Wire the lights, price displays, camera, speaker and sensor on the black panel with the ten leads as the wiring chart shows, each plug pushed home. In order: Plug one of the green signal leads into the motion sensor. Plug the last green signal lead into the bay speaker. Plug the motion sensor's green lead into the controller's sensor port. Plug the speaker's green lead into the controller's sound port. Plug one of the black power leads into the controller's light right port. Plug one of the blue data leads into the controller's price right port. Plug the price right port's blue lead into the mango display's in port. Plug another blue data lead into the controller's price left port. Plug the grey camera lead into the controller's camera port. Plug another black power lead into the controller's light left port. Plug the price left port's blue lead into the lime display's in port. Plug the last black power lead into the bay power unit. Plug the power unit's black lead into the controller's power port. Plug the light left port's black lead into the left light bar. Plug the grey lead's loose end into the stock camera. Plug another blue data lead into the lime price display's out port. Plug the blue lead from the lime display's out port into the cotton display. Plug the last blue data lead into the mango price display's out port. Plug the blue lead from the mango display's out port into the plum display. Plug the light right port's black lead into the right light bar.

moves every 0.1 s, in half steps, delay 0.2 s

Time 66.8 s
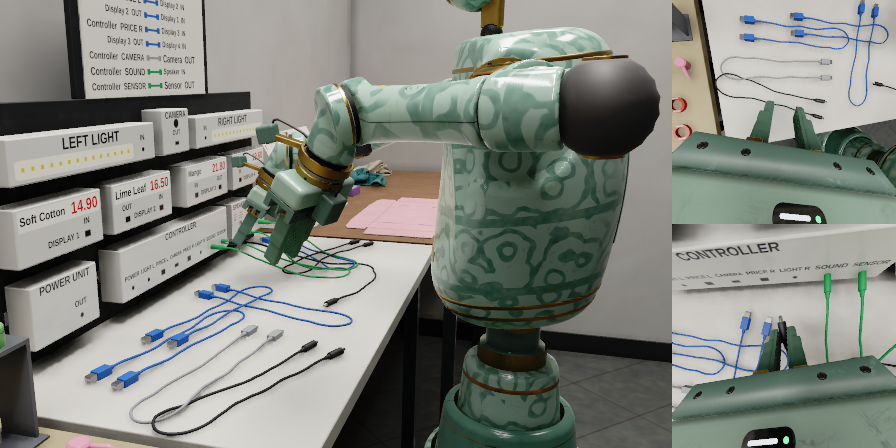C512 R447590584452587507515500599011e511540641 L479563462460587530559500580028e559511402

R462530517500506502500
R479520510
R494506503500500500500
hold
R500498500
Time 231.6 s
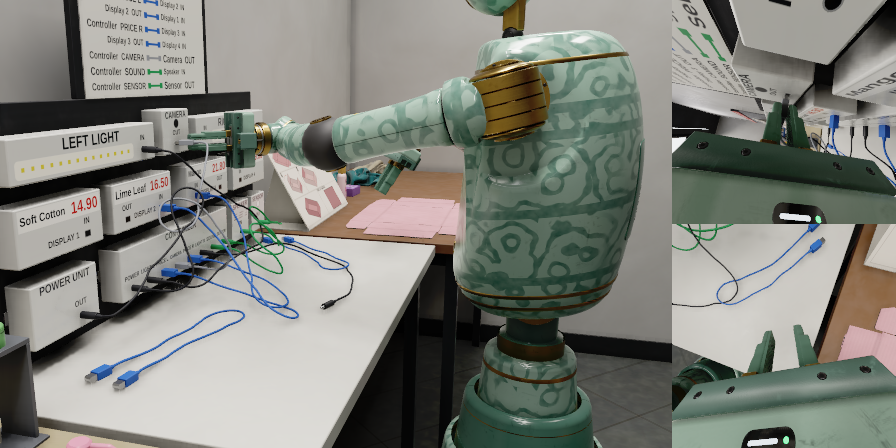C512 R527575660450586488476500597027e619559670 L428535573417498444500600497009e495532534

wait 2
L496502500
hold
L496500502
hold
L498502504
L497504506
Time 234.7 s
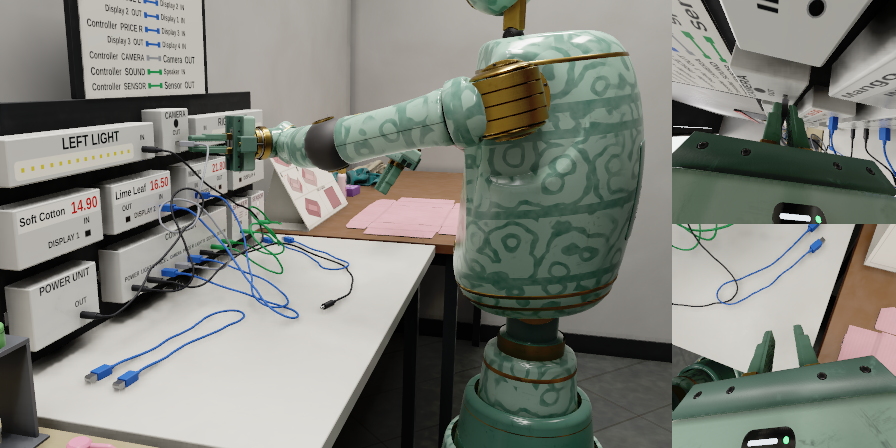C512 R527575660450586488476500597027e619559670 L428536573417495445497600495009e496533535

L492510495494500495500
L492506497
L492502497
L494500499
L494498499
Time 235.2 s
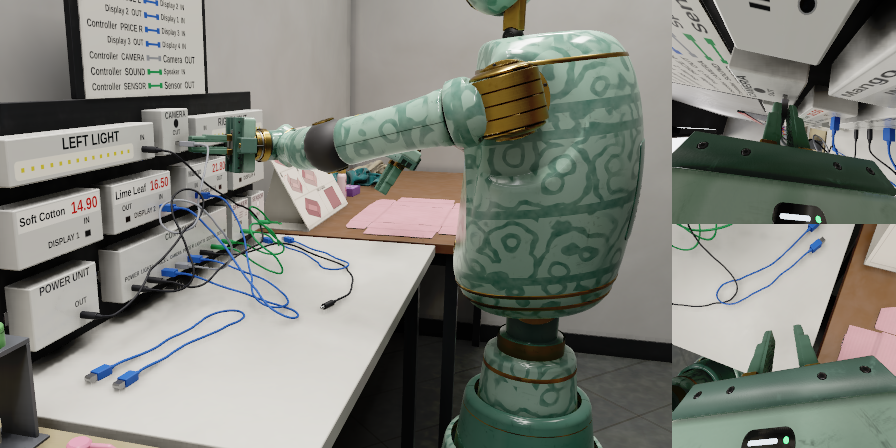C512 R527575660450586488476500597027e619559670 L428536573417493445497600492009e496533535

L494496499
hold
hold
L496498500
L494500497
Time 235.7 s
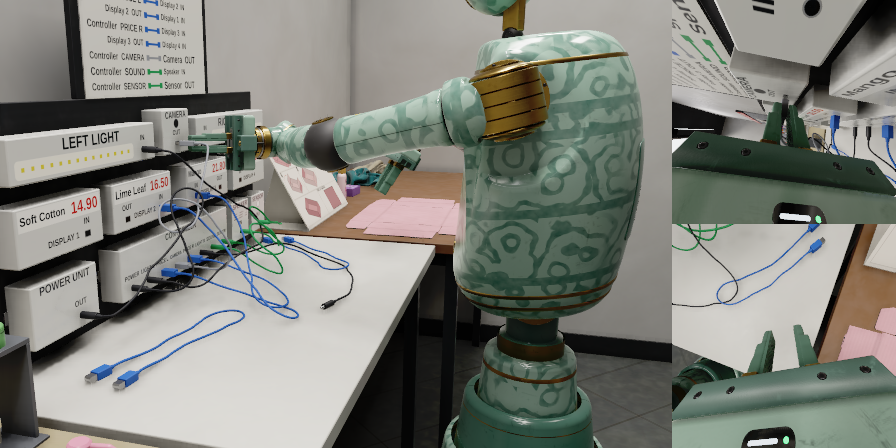C512 R527575660450586488476500597027e619559670 L428536574417495445499600493009e496533535

L494500495
L495500493
L495502493
L493502491
L491502489
L491502487
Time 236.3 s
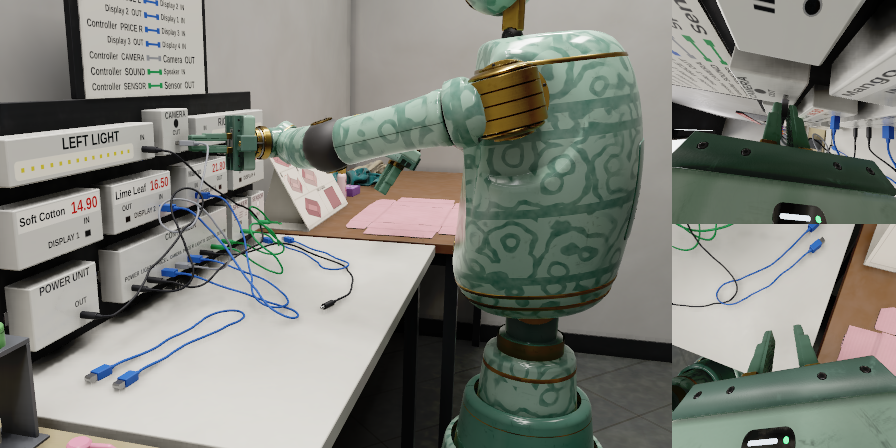C512 R527575660450586488476500597027e619559670 L428536573416495445499600492009e496533534

hold
L491500489
L491500489
hold
L491498491
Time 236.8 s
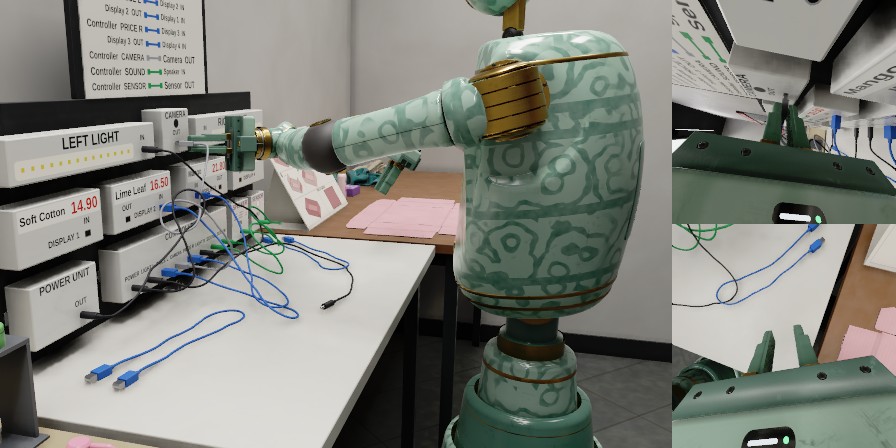C512 R527575660450586488476500597027e619559670 L428536572416495445499600492009e495533533

L491496491
L493496491
L493494493
L493494493
L492494495
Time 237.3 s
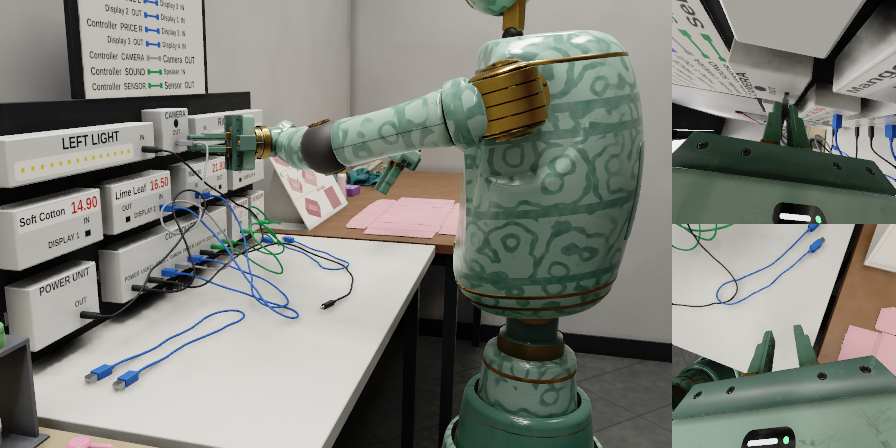C512 R527575660450586488476500597027e619559670 L427536572416495445499600493009e495534532

L494494497
L494492497
L494490497
L496488500
L496488502
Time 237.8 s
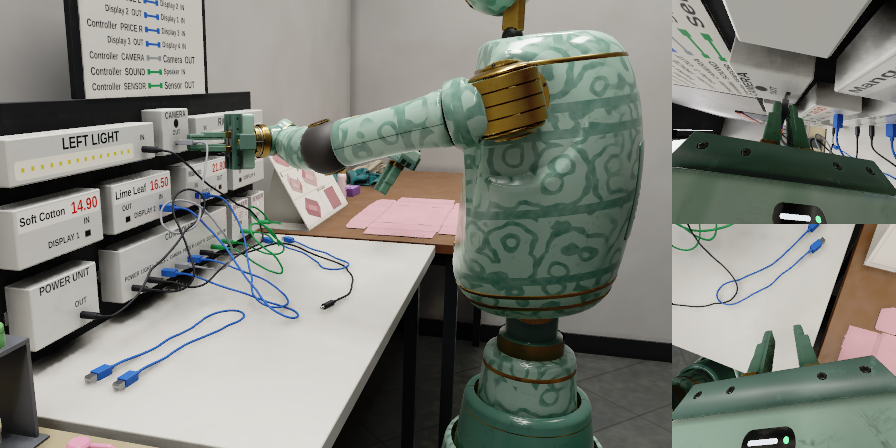C512 R527575660450586488476500597027e619559670 L427535572417496445500600493009e495533532

L498486502
L498484502
L498488502501502506500
L498490502501502506500
hold
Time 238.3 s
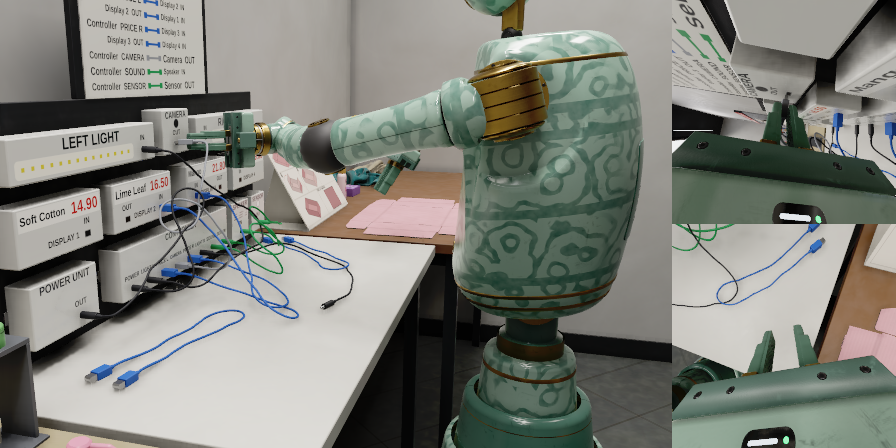C512 R527575659450586488476500597027e619559670 L427535572417498444502600493009e495533533

hold
L508498499502512504500
L514496497504522504500
L513500493504526502500
L509500495504524500500
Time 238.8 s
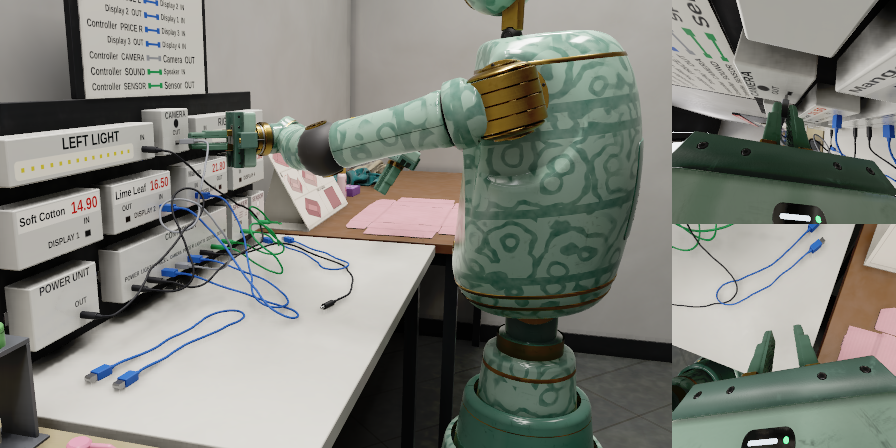C512 R527575660450586488476500597027e619559670 L428535572414497449500600495009e494534530

L504502498504520500500
L500502500504516500500
L498502500502510500500
hold
hold
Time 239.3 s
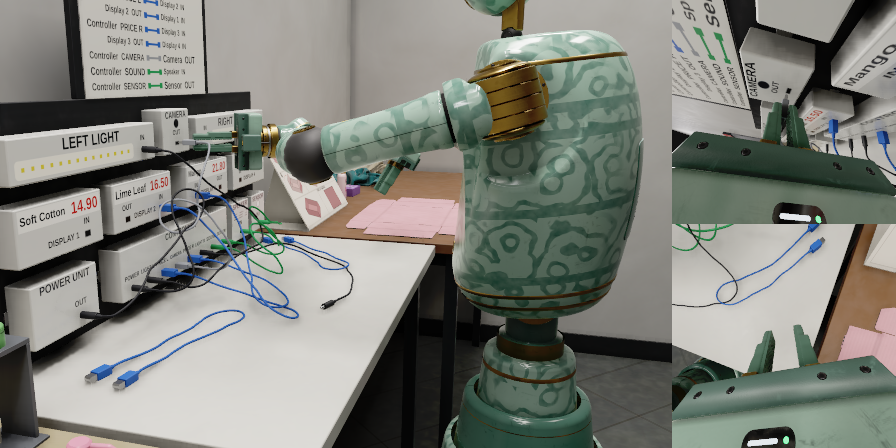C512 R527575660450586488476500597027e619559670 L430535571406498466498600499009e489535518

hold
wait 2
L500496500
hold
hold
L502500500
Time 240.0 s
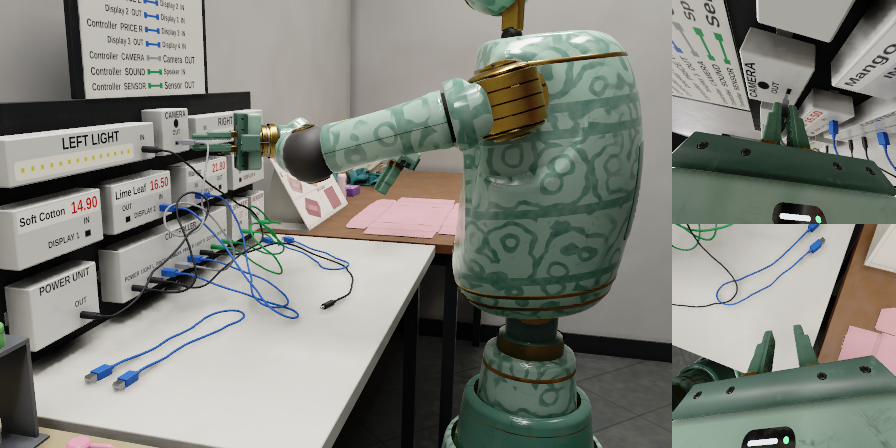C512 R527575660450586488476500597027e619559670 L429535571406498467498600499009e489535517

hold
hold
L502504498500498498500
L502508496
L502506496500498498500
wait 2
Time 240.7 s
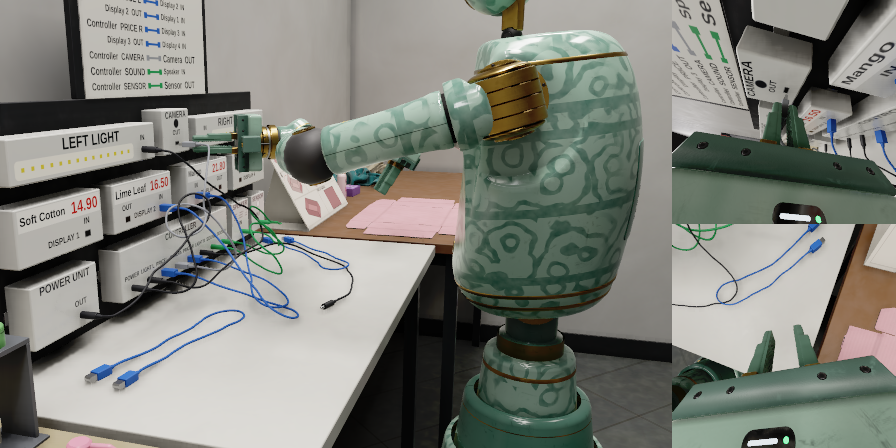C512 R527575660450586488476500597027e619559670 L430536571406499466499600499009e489535517

hold
L500498504
L499496506
L499494506502502500500
L498496504
L498498502500500500500
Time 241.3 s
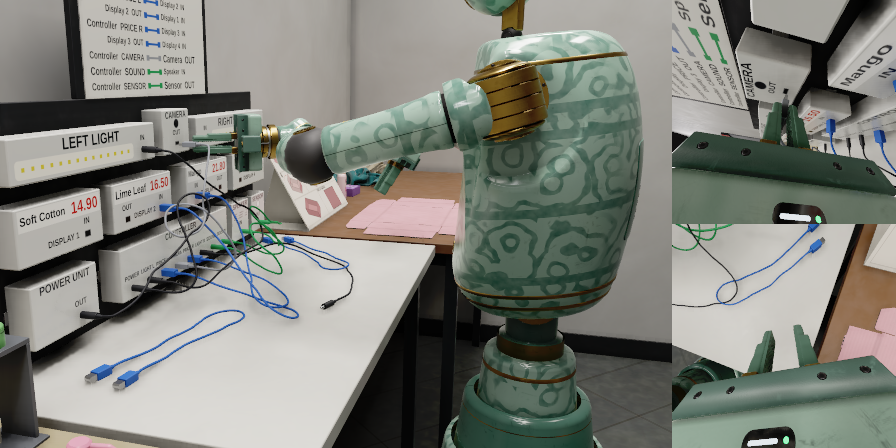C512 R527575660450586488476500597027e619559670 L429536572406500466500600499009e489535518

L496498502
L496498502
L498498502
L498498502
L498498500
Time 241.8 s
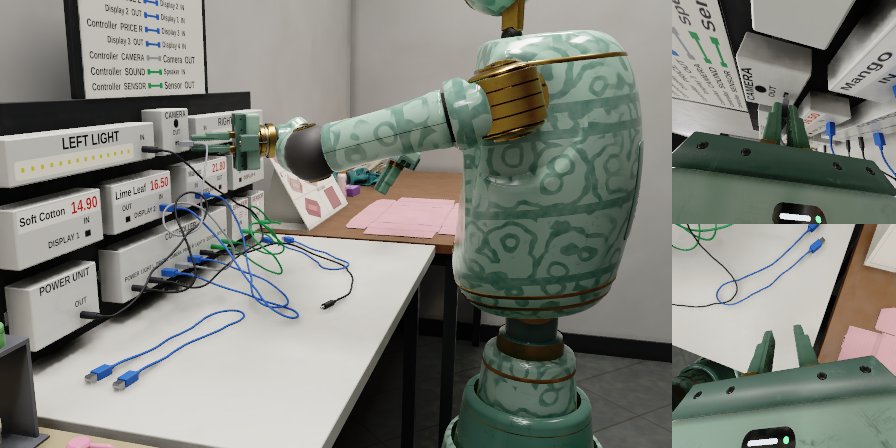C512 R527575660450586488476500597027e619559670 L428536573406500466500600500009e489534519

L498498500
L498500500
L498500500
L496500502
Le498488502
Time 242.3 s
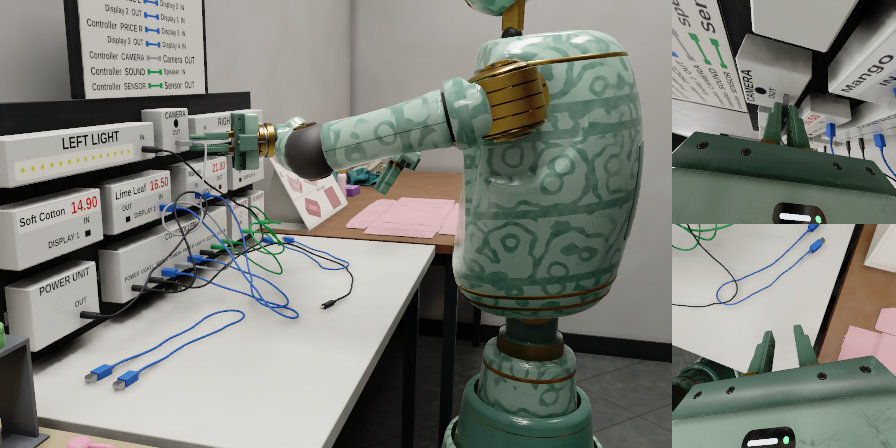C512 R527575660450586488476500597027e619559670 L428536573406500466500600500009e489534519

L496500502
L494500501
L500500500500500500500
hold
hold
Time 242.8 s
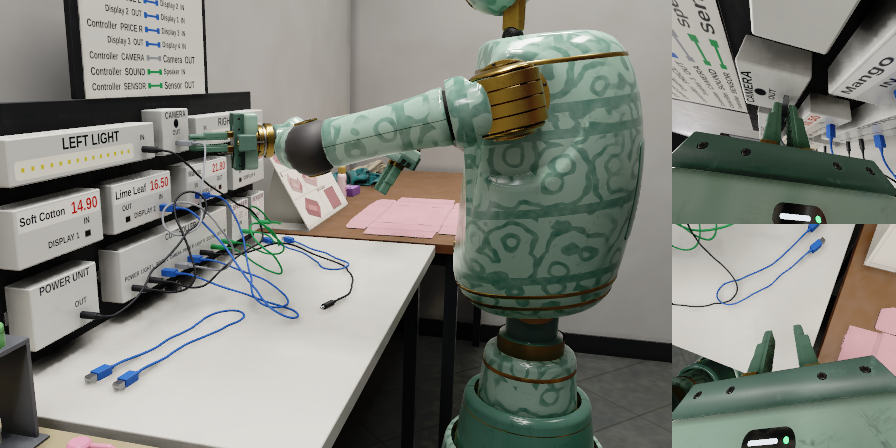C512 R527575660450586488476500597027e619559670 L427536573406500466500600500009e489532520

hold
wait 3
L498498498500502498500
L496498498
L492500497
L490500499
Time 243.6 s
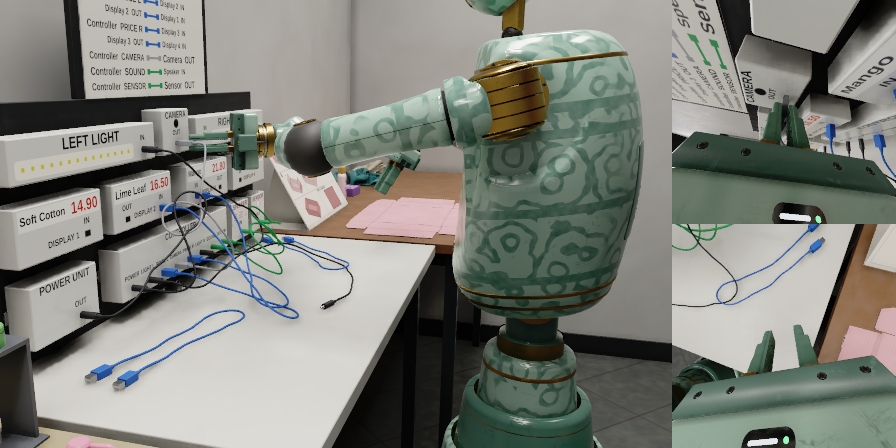C512 R527575660450586488476500597027e619559670 L427536573406500466500600500009e489532519

L490500499
L488500499
L486500497
L484500496
L482500496
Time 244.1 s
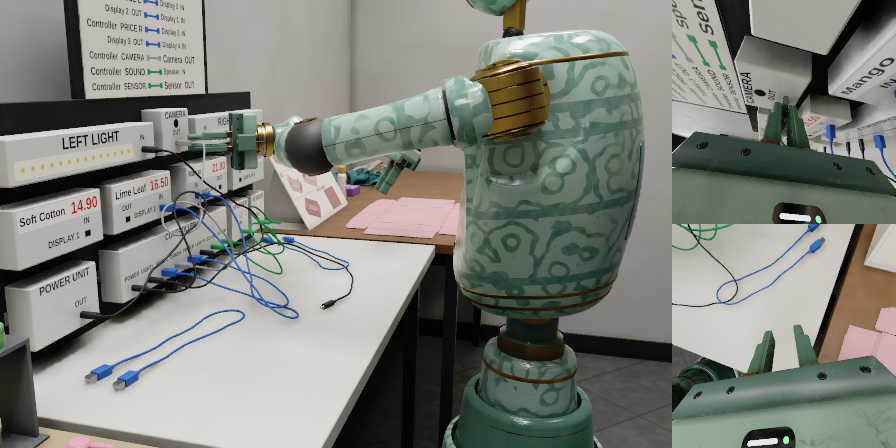C512 R527575660450586488476500597027e619559670 L427536573406500466500600500009e489532519

L480500496
L480500496
L484500495
L480500494
L478500494
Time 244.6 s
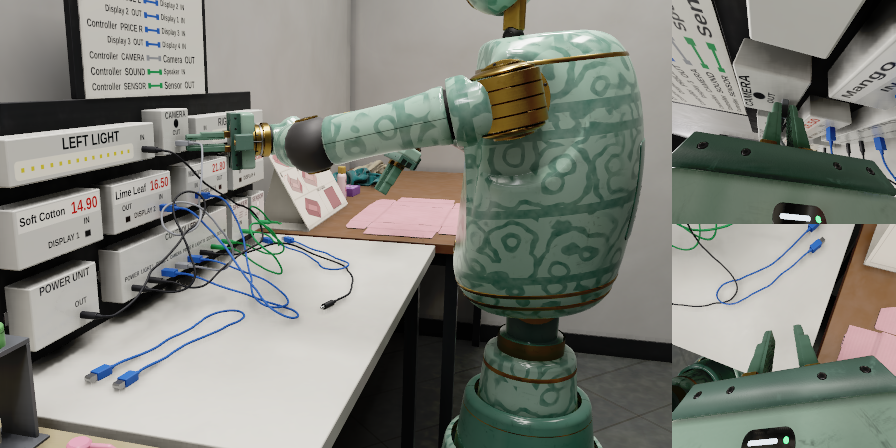C512 R527575660450586488476500597027e619559670 L426536573406500466500600500009e489531520

L476500494
L494504499500500500500
hold
hold
hold
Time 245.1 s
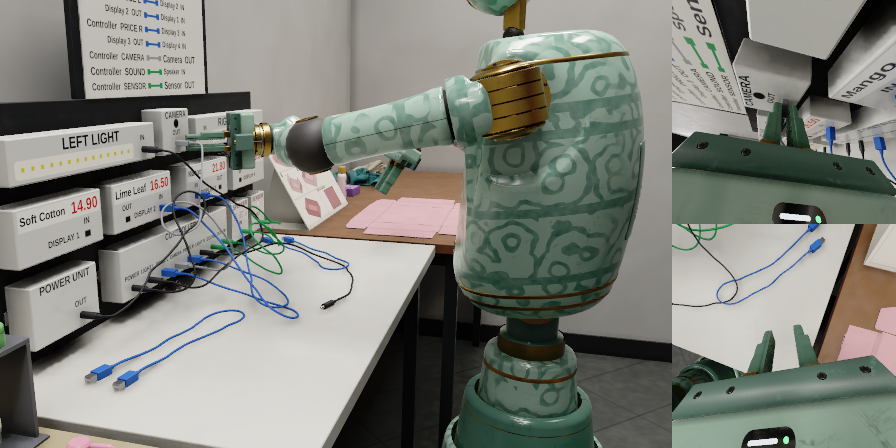C512 R527575660450586488476500597027e619559670 L426536573406500465500600500009e489531520

hold
L494502499
L498500500500500500500
hold
hold
hold
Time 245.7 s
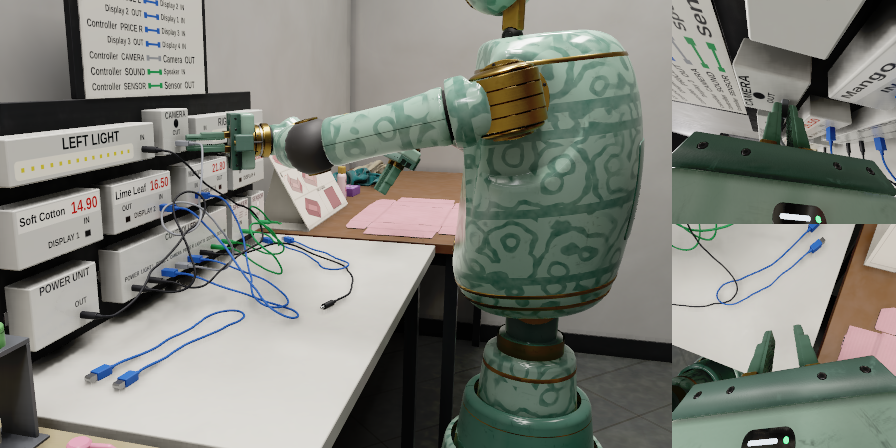C512 R527575660450586488476500597027e619559670 L426536573406500465500600500009e489532520

L500500500500500500500
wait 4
L500500500500500500519
hold
hold
hold
L511498509500502498500
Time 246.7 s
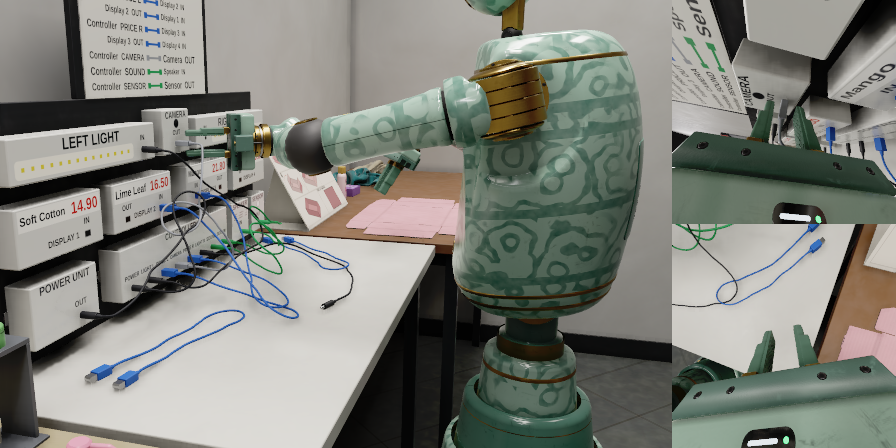C512 R527575660450586488476500597027e619559670 L426536573406499465499600500028e489532521

L525500529
L547502535502506496500
L566502520506514497500
L570504483515518493500
L562508442523518490500e496554417
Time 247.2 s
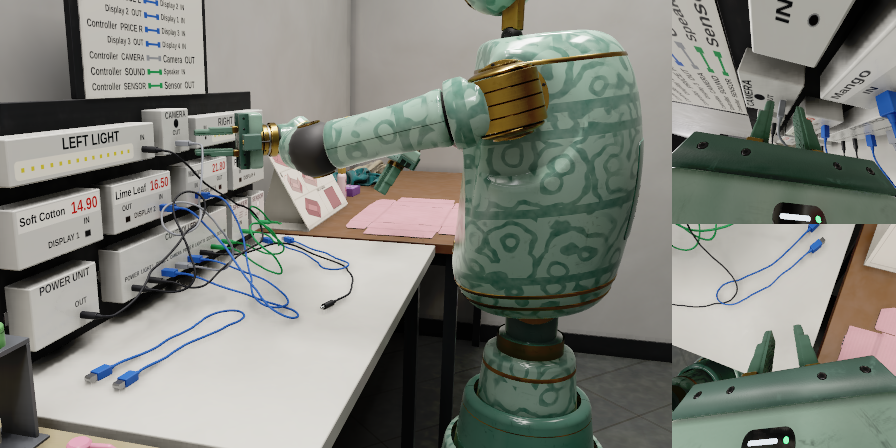C512 R527575660450586488476500597027e619559670 L431536578406501467501600500028e491534523

L548510414529514487500e502554400
L542512398534508485500e512556395
L530516392536502485500e520552397
L516522391536496485500e523542402
L504524396533490487500
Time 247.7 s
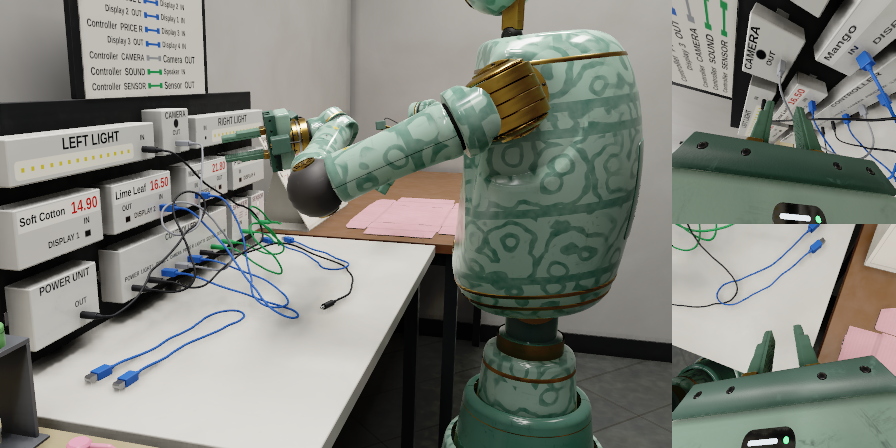C512 R527575660450586488476500597027e619559670 L447539561403519484515596525028e493550497

L498528399531484487500
L493528407529480487500
L490528413529476489500e529522447
L490530419529474491500e526518456
L489528425525472492500e527520468
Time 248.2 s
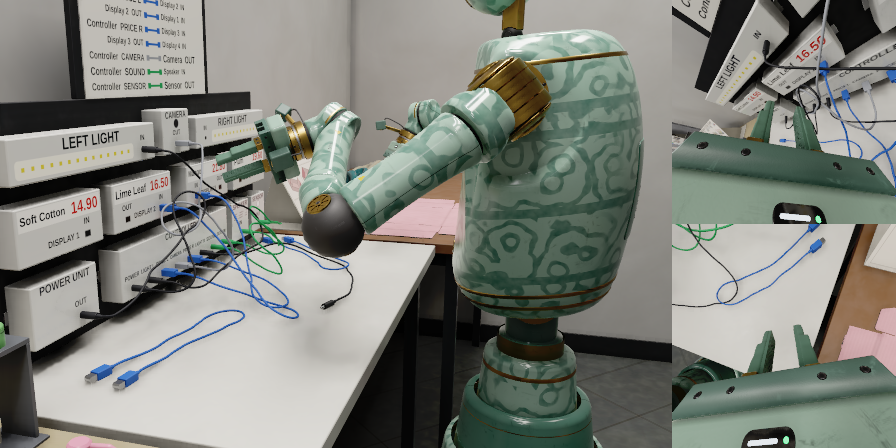C512 R527575660450586488476500597027e619559670 L447546534408536482521582554028e500558477

L487528428523470490500e526522480
L486528434523470492500
L484530438523470492500
L483530442523468494500
L481530446521468494500
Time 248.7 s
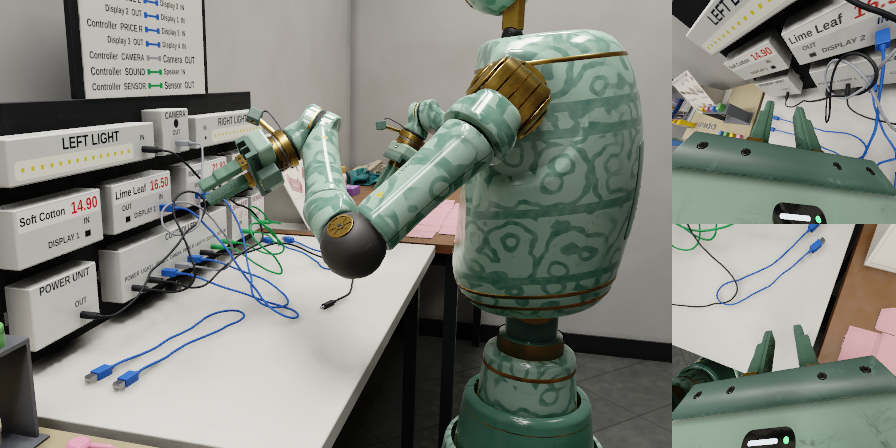C512 R527575660450586488476500597027e619559670 L444553517417547470512567573028e505562471

L479530450521468494500
L476530454520468496500e504506504
L474532453520468496500e500502504
L472532453520468496500e497500506
L472532455520466498500e495500508
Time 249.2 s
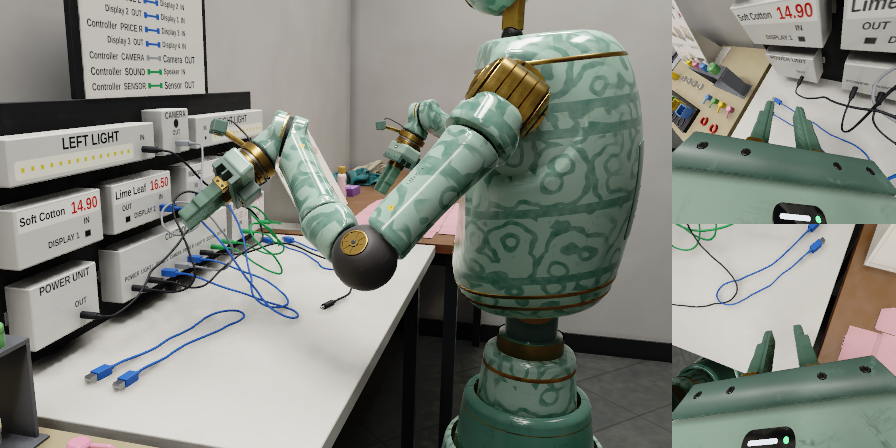C512 R527575660450586488476500597027e619559670 L438562503431559458492551586028e509565472

L472534457520466498500e493496505
L472536459520468498500
L472538461520470500500
L470540461522468502500
L467540463522468502500
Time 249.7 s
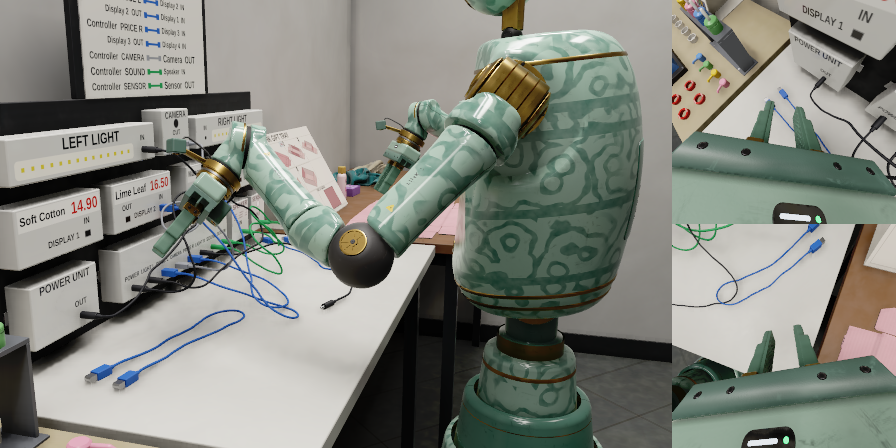C512 R527575660450586488476500597027e619559670 L430572491447569451467536587028e507565473

L467544463520468502500
L465550463520468504500
L465554463522470506500
L465558465521472508500
L469562467519474510500e488484495
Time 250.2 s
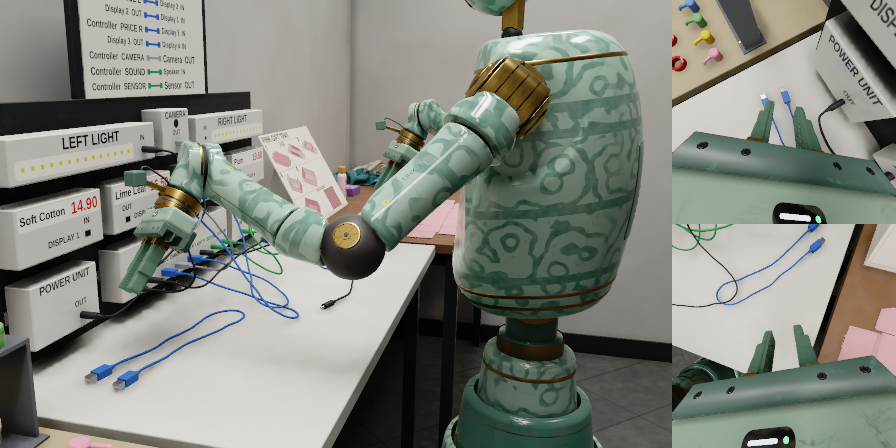C512 R527575660450586488476500597027e619559670 L422584481461578451441519578028e504562475

L473562471515478509500
L478556476513484509500
L487542487509490507500
L495518493
hold
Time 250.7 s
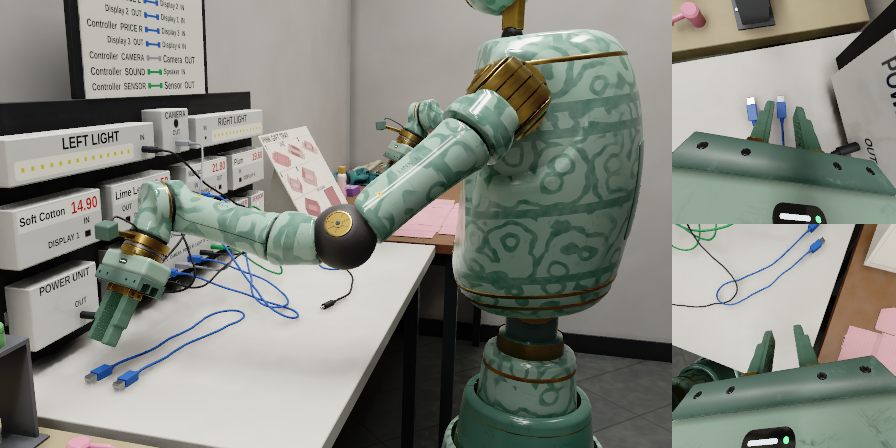C512 R527575660450586488476500597027e619559670 L414601473466583456423503564028e502559475

hold
hold
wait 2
L500500502
hold
L500500502
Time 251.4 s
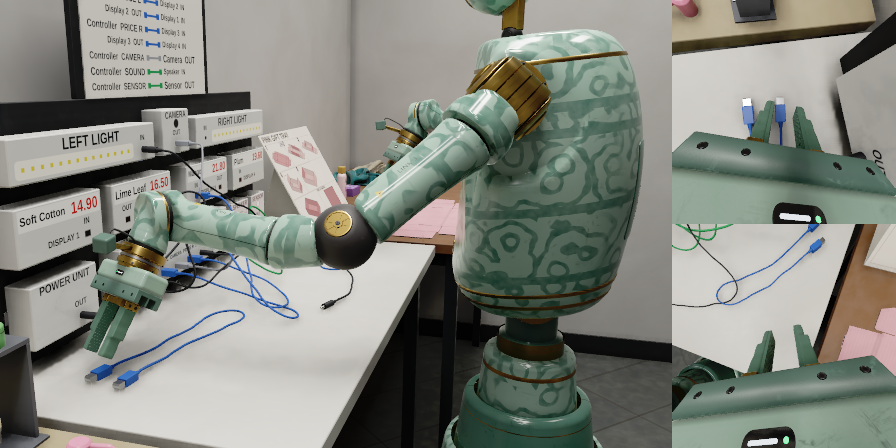C512 R527575660450586488476500597027e619559670 L413603472466583456422501563028e502559475

hold
hold
L502500500500500500508
L504502500
L506506501
L508508501500500502500
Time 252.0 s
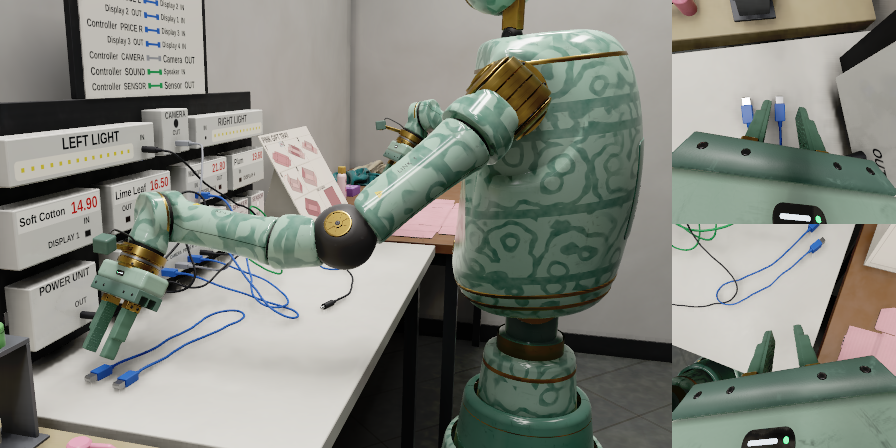C512 R527575660450586488476500597027e619559670 L413604473466583456423501563036e502559475

L508508501
L508508501
L508508501
L506510501
L502510500
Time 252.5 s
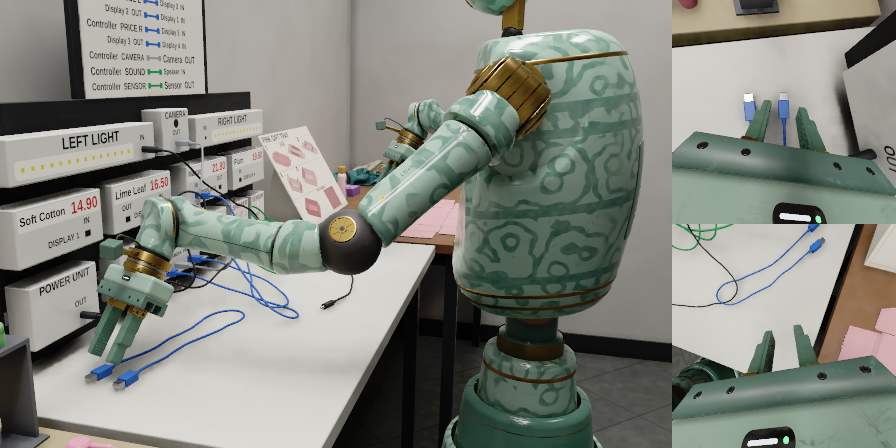C512 R527575660450586488476500597027e619559670 L415606473465583456423500563036e503561474

L500510500
L500510500
L500508500
L500506500
L500506500
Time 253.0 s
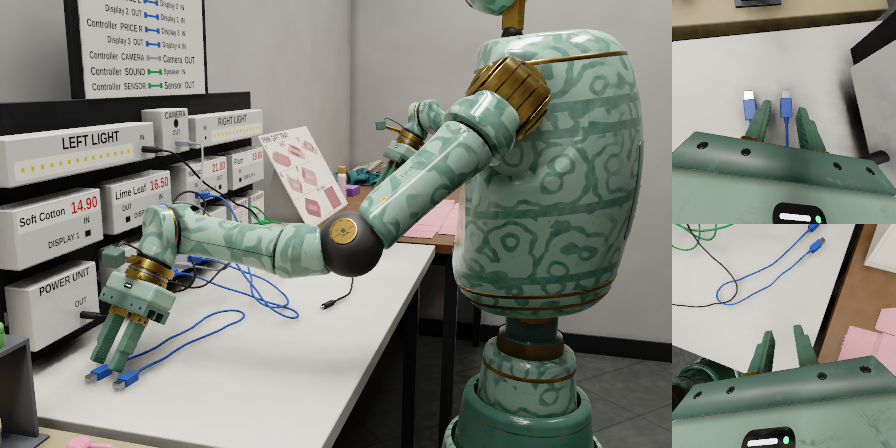C512 R527575660450586488476500597027e619559670 L416609473465583456423500563036e504561475

L500506500
L500506498
L502506498
L502506500
L500506500
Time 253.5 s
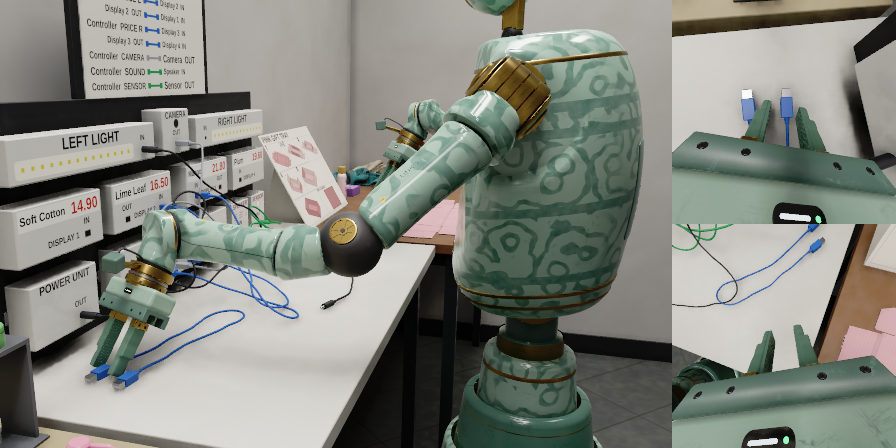C512 R527575660450586488476500597027e619559670 L416611473465583456423500563036e504561475

L500500500
hold
hold
hold
hold
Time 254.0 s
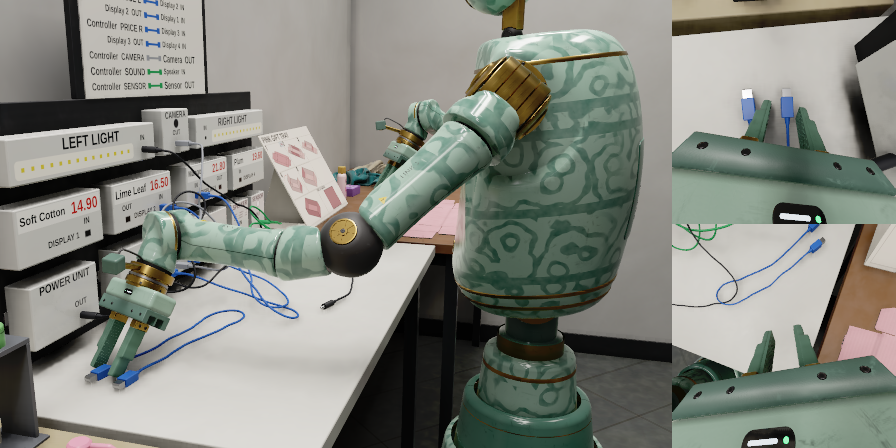C512 R527575660450586488476500597027e619559670 L416611473465583456423501563036e504562475

hold
L500500500502500500464
L500496500
L500482498502500502500
L502466498
L502452500
L502448500
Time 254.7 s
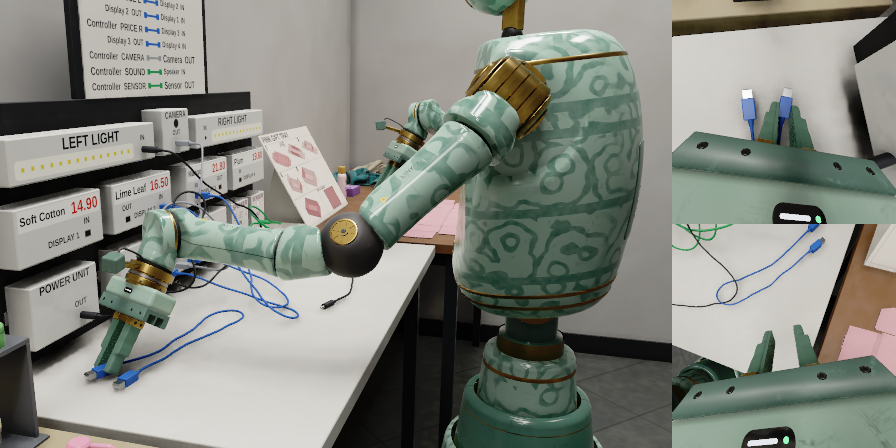C512 R527575660450586488476500597027e619559670 L416609473464583457423499563015e504562474

L500466500
L500488500
L500498500
hold
L502494500500502500500
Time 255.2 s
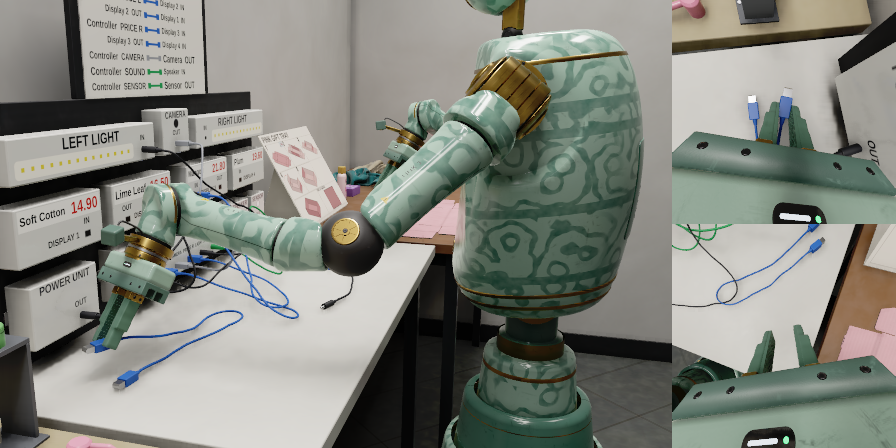C512 R527575660450586488476500597027e619559670 L416600473464583457422499563015e504561474

L510466505500510500500
L519438514498518500500
L527424529498526500500
L530428541498532500500e514504481
L532438547498536500500
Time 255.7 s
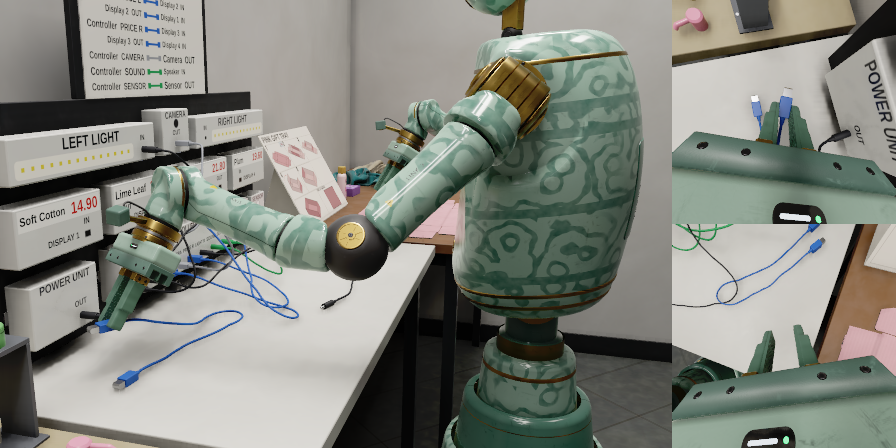C512 R527575660450586488476500597027e619559670 L418592475460583460429499570015e506562471

L531446551498536500500
L529452553498536500500
L527458555498536498500
L525462557500536498500
L523466558500536500500
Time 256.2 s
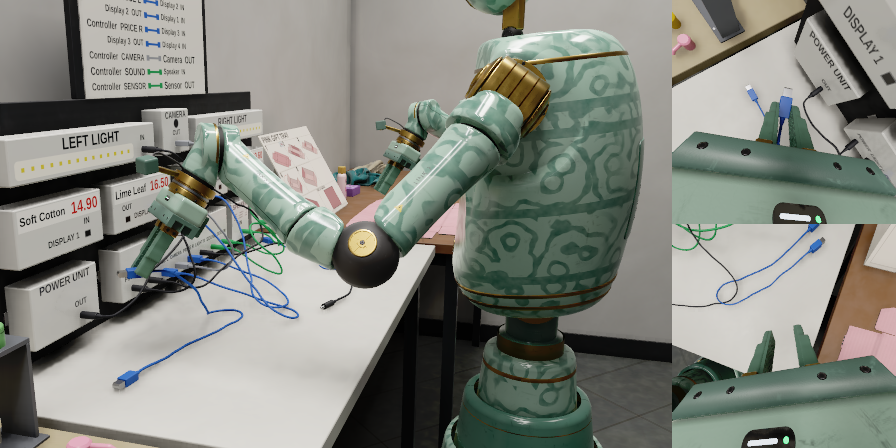C512 R527575660450586488476500597027e619559670 L427575489448582476458500591015e509564468

L520470560500538500500
L516472562500536500500
L510476565500536500500
L506480567500536498500
L498484568500536498500
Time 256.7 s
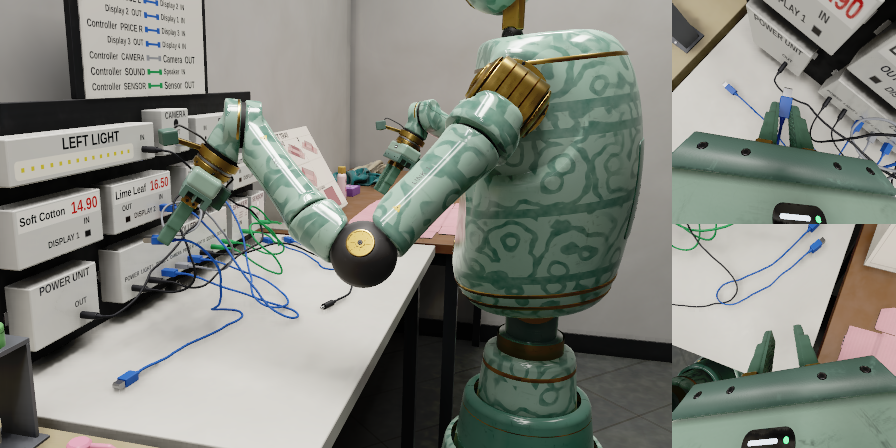C512 R527575660450586488476500597027e619559670 L431568504443582492486500599015e508564469

L487488569500536500500
L475496568500534500500
L466500561500530500500
L459504548500522500500
L461504534500516500500
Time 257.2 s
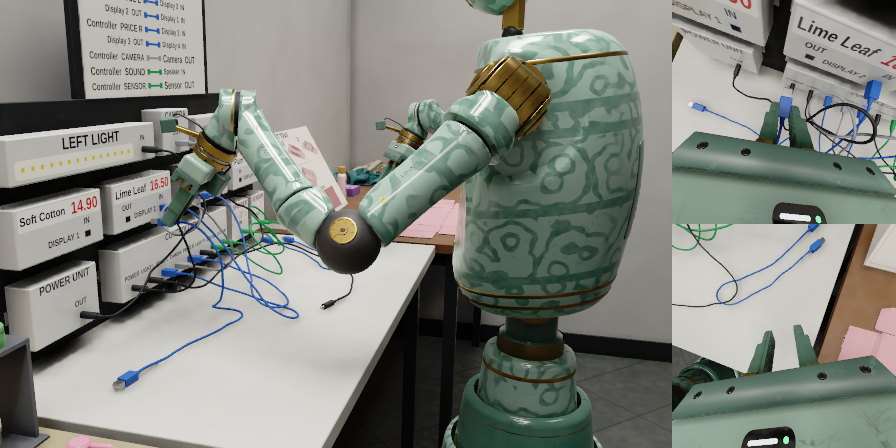C512 R527575660450586488476500597027e619559670 L428565522445583510518500598015e503561476

L476502518
hold
hold
hold
hold
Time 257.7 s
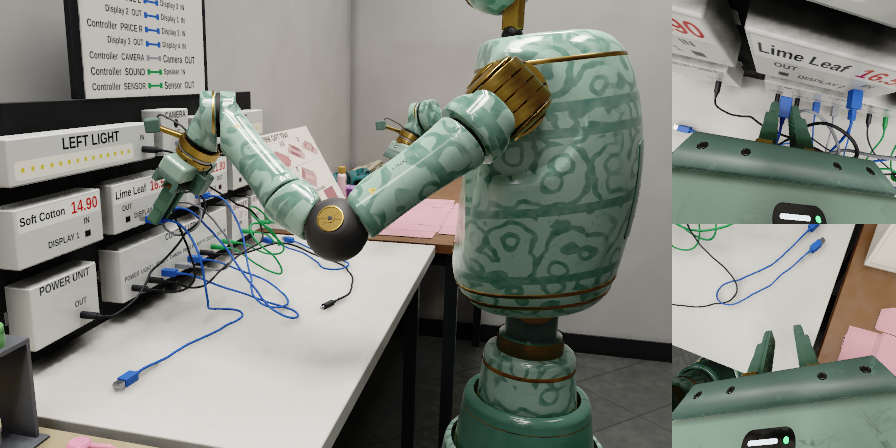C512 R527575660450586488476500597027e619559670 L421566528446583515528501596015e499558481

hold
L498500498
L494500495
L490500495
L490498495
L490498495
L490498495
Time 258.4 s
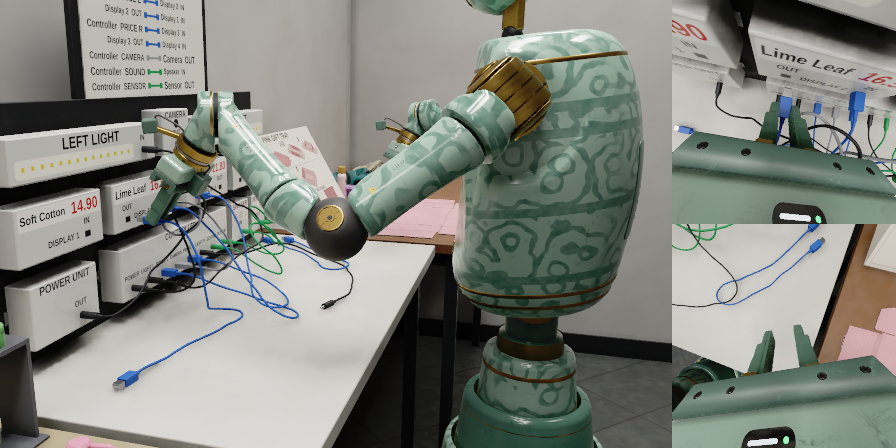C512 R527575660450586488476500597027e619559670 L420566528446583515528501596015e499557481

L490498497
L490498499500500498500
L490500503
L490500503
L490498503
